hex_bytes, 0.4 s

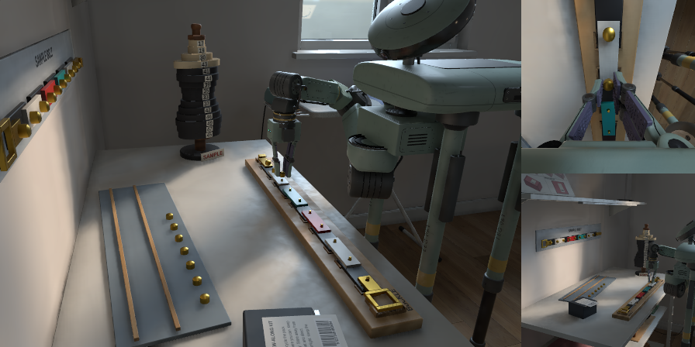R 71 442 1158, 0 100 0, 96 0 27, 16. Base. Camera 514, 1 37 93, 100 -2 0

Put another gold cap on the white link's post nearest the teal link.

801802813800800800E15800800800
